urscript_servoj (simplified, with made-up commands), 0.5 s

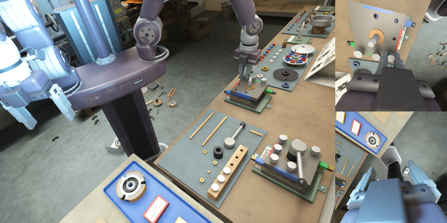R joints 4 -13 22 115 0 56 16, 329 -207 330, 0 0 -100, -34 -94 0, 94. L joints 61 29 33 89 0 28 -129, 246 533 103, -1 -1 -100, -93 -37 1, 21. Torso joints 796. Base. Camera 790 -48 613, -71 23 -67, 45 88 -16
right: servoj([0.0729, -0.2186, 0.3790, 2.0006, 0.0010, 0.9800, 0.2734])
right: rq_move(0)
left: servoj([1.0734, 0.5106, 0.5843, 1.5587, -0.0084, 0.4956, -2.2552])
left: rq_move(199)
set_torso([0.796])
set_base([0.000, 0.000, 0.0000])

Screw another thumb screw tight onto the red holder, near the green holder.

left: servoj([1.0708, 0.5140, 0.5813, 1.5560, -0.0101, 0.5006, -2.8998])
left: rq_move(158)
